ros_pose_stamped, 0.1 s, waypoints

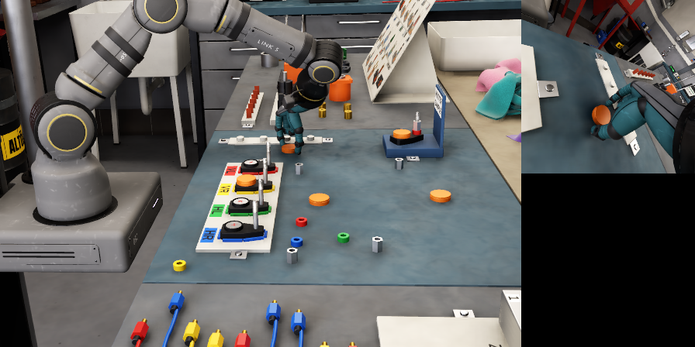R 440 225 12, 0 0 -100, -58 81 0, 28, tips 13 11 104, 12 68 105, 6 36 62. Base. Camera 504 -1091 469, -9 93 -37, 100 8 -4
pose: {position: {x: 0.4398, y: 0.2252, z: 0.0123}, orientation: {x: -0.307, y: 0.952, z: 0.000, w: 0.001}}
gripper: {position: 0.0283}
thumb: {thumb_x: 0.0128, thumb_y: 0.0112, thumb_z: 0.1043}
index: {index_x: 0.0125, index_y: 0.0678, index_z: 0.1055}
middle: {middle_x: 0.0057, middle_y: 0.0365, middle_z: 0.0619}
base: {forward: 0.0000, left: 0.0000, turn_left: 0.000}

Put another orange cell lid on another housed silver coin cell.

pose: {position: {x: 0.4399, y: 0.2249, z: 0.0127}, orientation: {x: -0.302, y: 0.953, z: -0.002, w: 0.001}}
gripper: {position: 0.0267}
thumb: {thumb_x: 0.0128, thumb_y: 0.0138, thumb_z: 0.1043}
index: {index_x: 0.0125, index_y: 0.0654, index_z: 0.1055}
middle: {middle_x: 0.0057, middle_y: 0.0365, middle_z: 0.0620}
base: {forward: -0.0002, left: 0.0008, turn_left: 0.000}
